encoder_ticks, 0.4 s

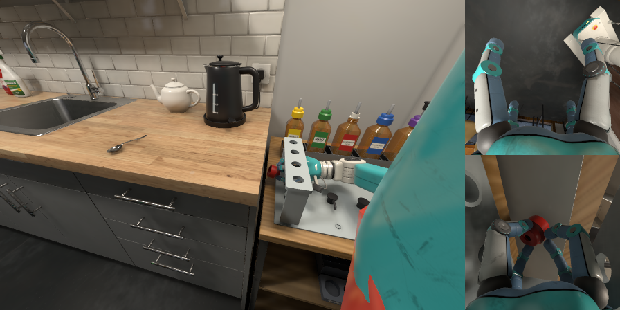R joints -12 23 32 61 116 -73 -68, 327 -505 66, 86 48 -15, 44 -56 70, 27, tips 0 -28 123, 13 0 117, 0 12 117, -30 0 123. L joints 66 59 -59 89 -96 91 -48, 507 315 290, 0 0 -100, 0 -100 0, 126, tips 0 73 123, 73 0 123, 0 -73 123, -73 0 123. Torso joints 561. Base. Head -47 33. Camera 137 -65 416, 57 -61 -54, -73 -68 0
1914,2305,2413,2742,3368,1219,1276,27,0,-28,123,13,0,117,0,12,117,-30,0,123,2796,2718,1373,3060,960,3089,1501,126,0,73,123,73,0,123,0,-73,123,-73,0,123,561,0,0,2048,1513,2423

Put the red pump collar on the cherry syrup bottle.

1875,2332,2453,2700,3402,1142,1243,37,0,-26,122,25,0,122,0,24,122,-24,2,121,2796,2718,1373,3060,960,3089,1501,126,0,73,123,73,0,123,0,-73,123,-73,0,123,561,0,0,2048,1513,2423
